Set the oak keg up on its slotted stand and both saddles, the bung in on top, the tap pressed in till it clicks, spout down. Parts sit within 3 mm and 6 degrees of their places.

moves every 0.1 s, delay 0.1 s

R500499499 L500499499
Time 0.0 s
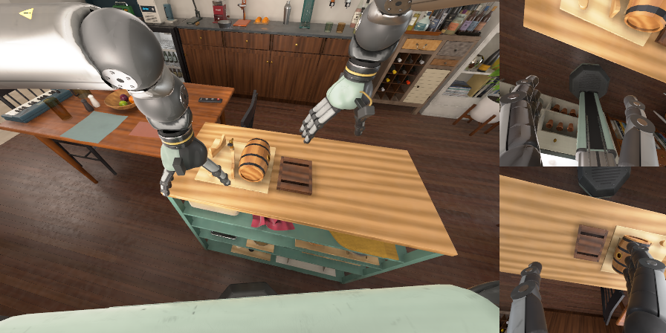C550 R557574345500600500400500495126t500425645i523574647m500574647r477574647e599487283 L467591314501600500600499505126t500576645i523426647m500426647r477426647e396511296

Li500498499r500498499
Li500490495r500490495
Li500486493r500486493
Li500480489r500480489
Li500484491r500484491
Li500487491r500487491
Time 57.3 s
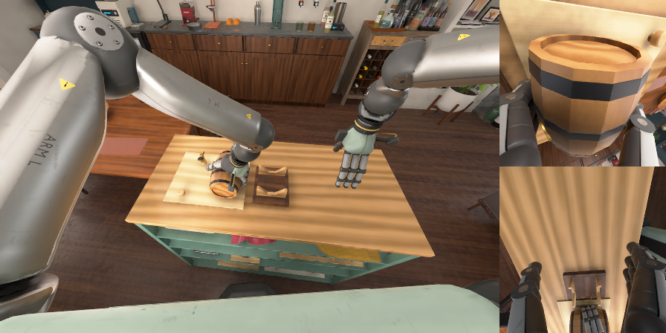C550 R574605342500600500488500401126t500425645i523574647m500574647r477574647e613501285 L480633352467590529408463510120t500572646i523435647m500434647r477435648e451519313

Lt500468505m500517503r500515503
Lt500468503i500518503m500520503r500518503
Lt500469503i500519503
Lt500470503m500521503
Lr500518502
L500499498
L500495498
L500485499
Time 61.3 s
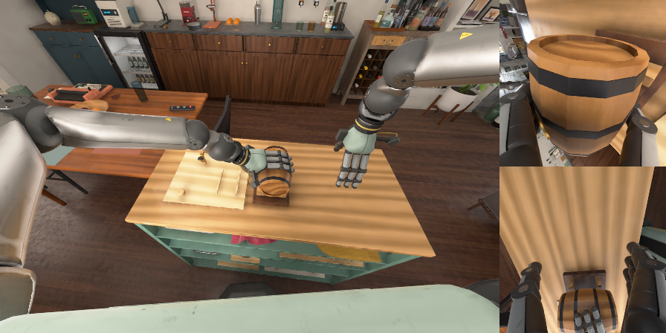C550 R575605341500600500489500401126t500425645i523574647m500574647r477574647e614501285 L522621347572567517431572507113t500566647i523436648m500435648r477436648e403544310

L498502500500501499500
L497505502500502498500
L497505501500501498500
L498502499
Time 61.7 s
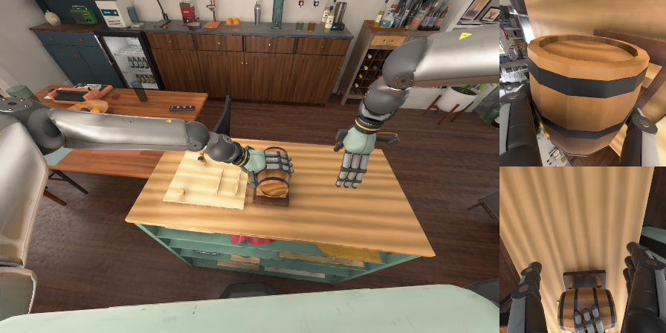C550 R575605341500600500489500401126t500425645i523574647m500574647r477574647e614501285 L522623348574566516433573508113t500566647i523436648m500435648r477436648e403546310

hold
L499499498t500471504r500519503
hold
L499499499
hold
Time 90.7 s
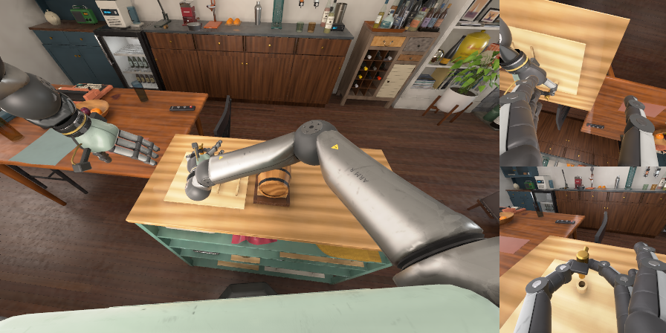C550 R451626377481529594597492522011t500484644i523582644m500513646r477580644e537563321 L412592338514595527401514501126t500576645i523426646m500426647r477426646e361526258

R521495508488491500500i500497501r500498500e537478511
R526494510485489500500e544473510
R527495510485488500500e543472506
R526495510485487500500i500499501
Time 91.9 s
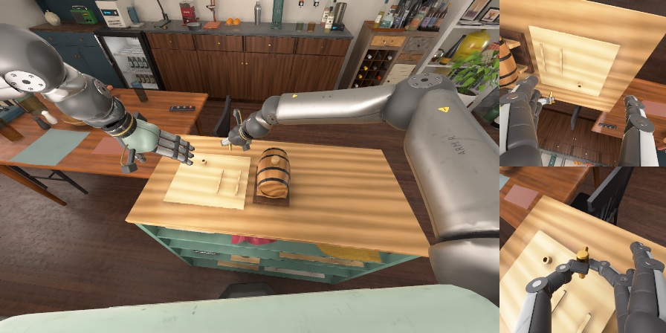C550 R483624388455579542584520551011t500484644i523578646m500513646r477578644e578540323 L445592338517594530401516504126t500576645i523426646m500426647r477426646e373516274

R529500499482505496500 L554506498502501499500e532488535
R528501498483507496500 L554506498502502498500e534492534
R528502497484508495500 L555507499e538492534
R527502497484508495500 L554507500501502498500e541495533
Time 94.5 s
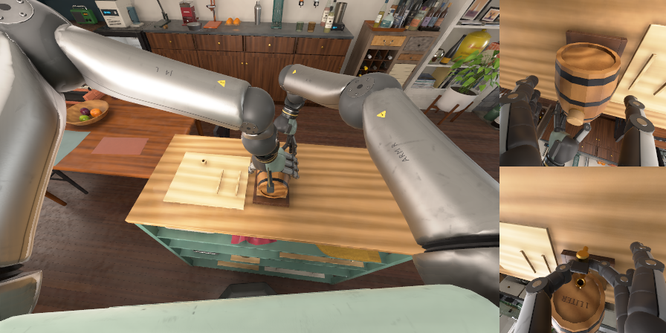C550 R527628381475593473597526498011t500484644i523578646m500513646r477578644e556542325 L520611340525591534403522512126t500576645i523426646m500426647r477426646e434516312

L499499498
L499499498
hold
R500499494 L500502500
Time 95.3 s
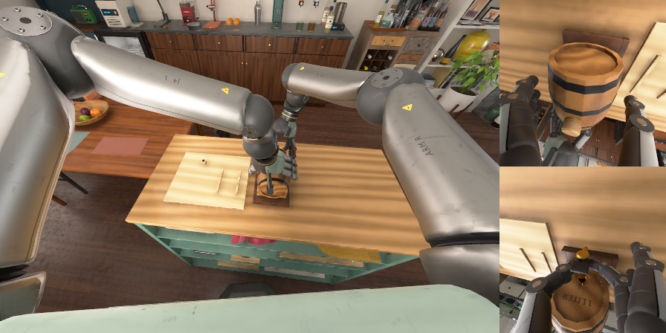C550 R526628377474593474597526497011t500484644i523578646m500513646r477578644e565539324 L521618342525591534403522512126t500576645i523426646m500426647r477426646e436520314

L503516505
L502511504
L501504501
hold
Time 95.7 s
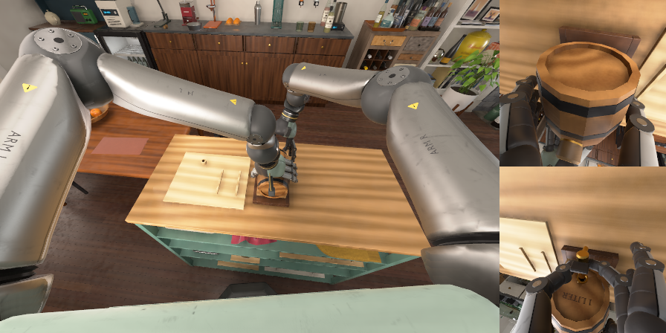C550 R526628377474593474597526497011t500484644i523578646m500513646r477578644e565539324 L522623344525591534403522512126t500576645i523426646m500426647r477426646e438524315

L499499498
hold
R499499497 Lt500497500i500503500m500503500r500504500
R499499495 Lt500494500i500507500m500506500r500507500
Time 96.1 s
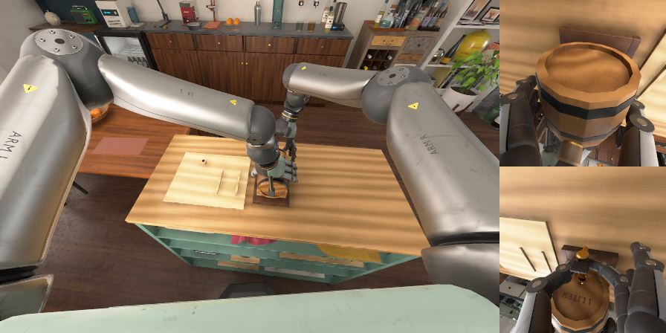C550 R526628377474593474597526497011t500484644i523578646m500513646r477578644e565539324 L522623344525591534403522512126t500575645i523426646m500426647r477427646e438524315

R499499492501500499500 Lt500491500i500510500m500509500r500510500
R499498491 Lt500489500i500511500m500510500r500510500
R499498491 Lt500491500i500505500m500504500r500505500
R499498492 Lt500503500i500504500m500499500r500500501
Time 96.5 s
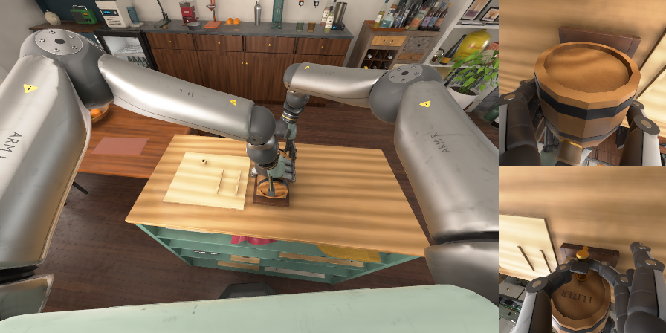C550 R526628375475594475597525497011t500484644i523578646m500513646r477578644e569537323 L522623344525591534403522512116t500568645i523438647m500434646r477436646e438524315

R499499493 Lt500492503i500503501m500505501r500506501
Lt500478505i500510502m500513503r500513503
Lt500463504i500516502m500520503r500519502
Lr500518502
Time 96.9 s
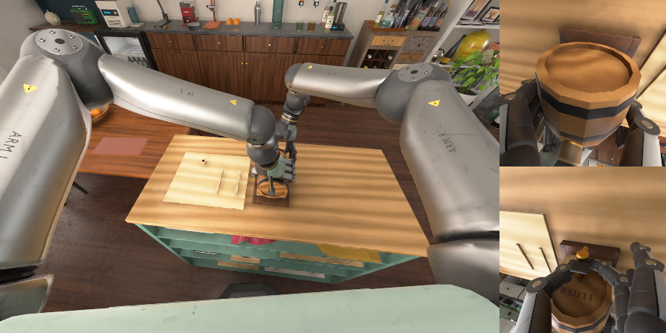C550 R526628373475593475597525497011t500484644i523578646m500513646r477578644e571537323 L522623344524591534403522512114t500567646i523440647m500436647r477437647e438524315

Lt500463502i500517502m500520503r500520502
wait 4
R499499496 L500499500
R499499494 L500499501
R499499493 L500499502
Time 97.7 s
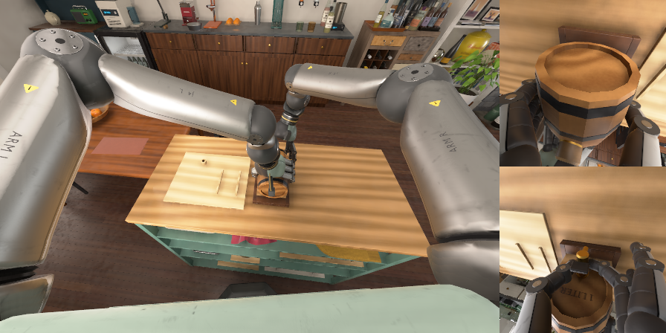C550 R526628373475594475597525497011t500484644i523578646m500513646r477578644e572537323 L522623344524591534403522512114t500567646i523440647m500436647r477437647e438524315

R499499493
L500499503
L500499503t500465502m500520502
hold
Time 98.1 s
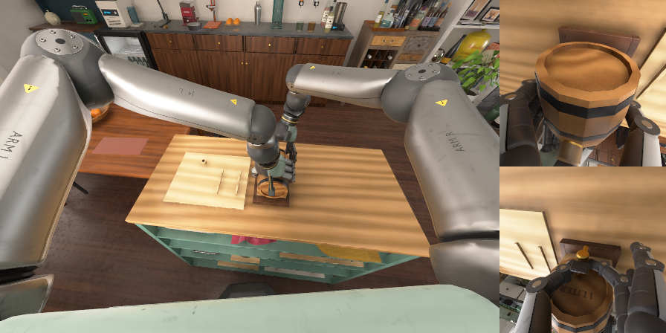C550 R526628372475594475597525497011t500484644i523578646m500513646r477578644e574537323 L522623344524591534403522512114t500567646i523440647m500436647r477437647e438524315

hold
R499499496 L500499501
R499500498 L499499499
R499500500 L499499498t500466502i500515501m500518502r500519502
R500499501 L499499497
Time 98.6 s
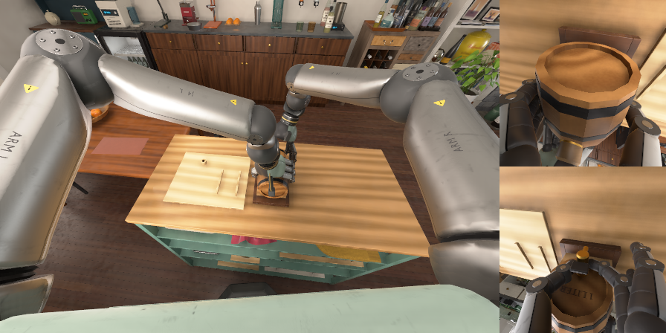C550 R525628372475593475597525497011t500484644i523578646m500513646r477578644e572537323 L522623344524591534403522512114t500567646i523440647m500436647r477437647e438524315

L499499496
hold
Lt500468503r500518502
Li500514502
Lt500469503m500517503
R500499499 L500499498t500470503i500513502r500517502
R500499498 L500499499
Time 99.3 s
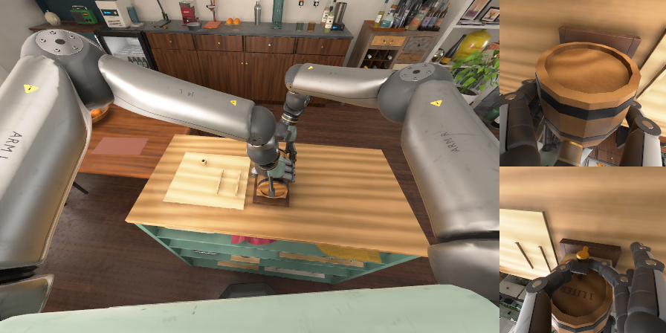C550 R525628372475593474597525497011t500484644i523578646m500513646r477578644e572537323 L522623344524591534403522511114t500568645i523440647m500436647r477437647e438524315

hold
R499499498
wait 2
Rt500514494i500501499m500476488 Lt500477503i500510501m500513502r500513502
Rt500505498i500501500m500491497 Lt500492502i500504501m500504501r500504501
Rt500499500i500500501m500500501 Lt500501500i500499500m500499500r500499500
Ri500499500m500501500
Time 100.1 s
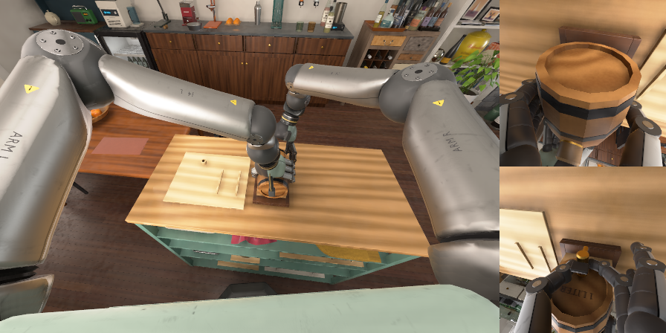C550 R525628372475594475597525497013t500483644i523580645m500514647r477578644e572537323 L522623344525591534403522512116t500569645i523439647m500435647r477437647e438524315

Rt500499500 Li500499500m500499500r500499500
R499500498t500499500i500499500m500500499 Lt500500501i500499500m500499500r500499500
Rt500497500i500503499m500503499r500502499 Lt500502500i500497500m500497500r500497500
R500497499t500492500i500510495m500508500r500509496 L498497498t500505500i500491500m500493500r500493500
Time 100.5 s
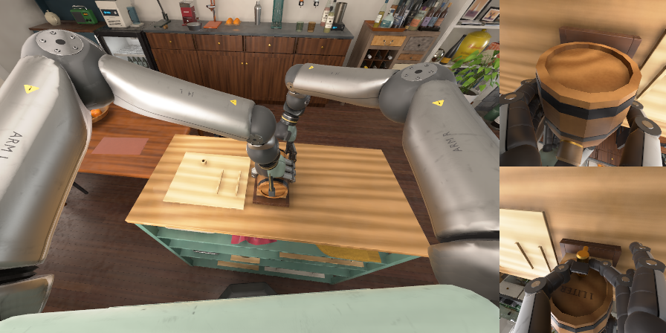C550 R525628372475593475597525497017t500482645i523579645m500516646r477578644e572537323 L522623344525591534403522512120t500571645i523437647m500433647r477435647e438524315

R504483503t500489500i500516490m500513500r500516491 L495483493t500507499m500493500r500493500e493488496
R509468506t500487500i500515490m500513500 L491468488t500504500i500492500r500494500e488478492
R511460506t500487500i500512492m500512500r500513491e488476497 L490459486i500496500r500497500e486475490
R512459505t500487500i500511492m500511500r500509493e486475496 L491458488e487476489
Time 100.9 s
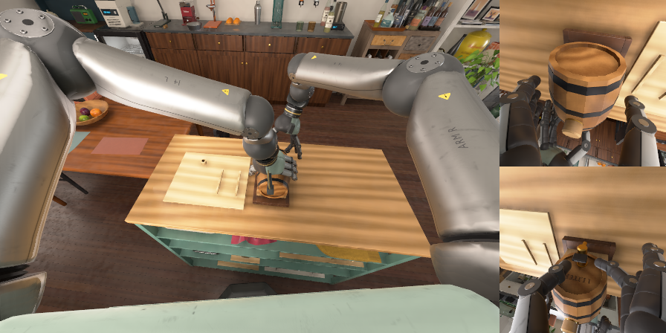C550 R529617375475593475597525497042t500470645i523594636m500529646r477593636e571530322 L519611340525591534403522512126t500577645i523427647m500426647r477427646e433516312

R513461505i500508494m500509500r500507495e484476496 L494458491t500499500i500499500e489476488
R512466505r500505496e485478496 L495459493e490477488
R507479502e488486497 L495459494e490479488
R503491500i500501499r500502498 L496461494e491481488
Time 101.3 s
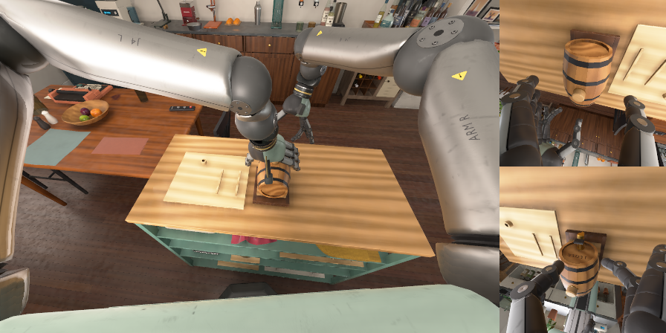C550 R533603378475594475597525497059t500461645i523601630m500538646r477601630e568520320 L517593337525591534403522512126t500575645i523426647m500426647r477426647e429506306

Ri500501499 L497476495e495489492
L499490498
Ri500502498
Rr500501500
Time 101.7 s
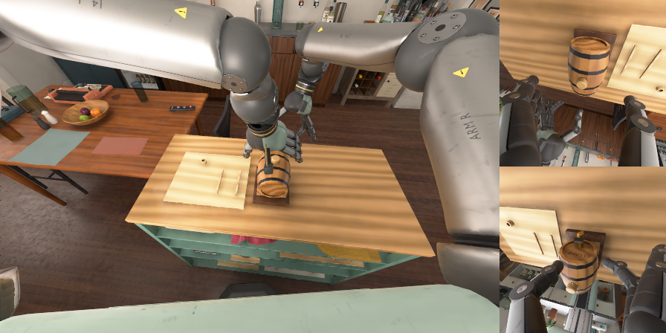C550 R534603378475594475597525497060t500461645i523601631m500538646r477602629e568520320 L517587336525591534403522512126t500576645i523426647m500426647r477426647e428502304

hold
hold
hold
hold
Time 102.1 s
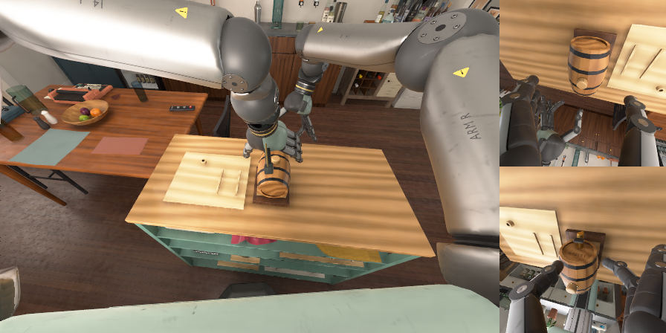C550 R534603378475594475597525497060t500461645i523601631m500538646r477603629e568520320 L517587336525591534403522512126t500576645i523426647m500426647r477426647e428502304

hold
hold
hold
hold
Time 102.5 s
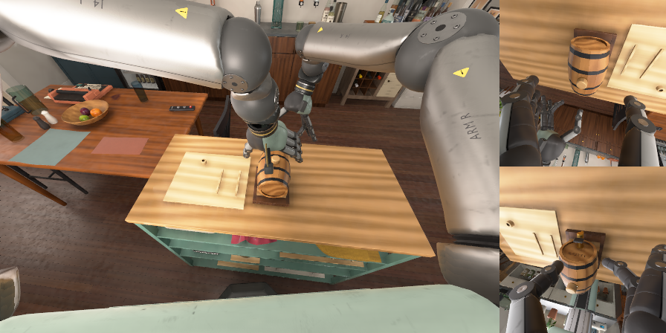C550 R534603378475593475597525497060t500461645i523601631m500538646r477603629e568520320 L517587336525591534403522512126t500576645i523426647m500426647r477426647e428502304

hold
hold
hold
hold
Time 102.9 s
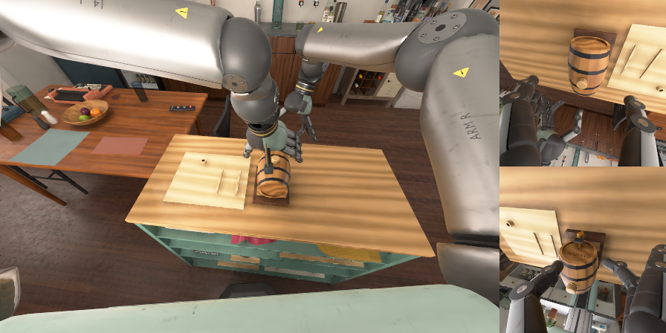C550 R534603378475594475597525497060t500461645i523601631m500538646r477603629e568520320 L517587336525591534403522512126t500576645i523426647m500426647r477426647e428502304

done
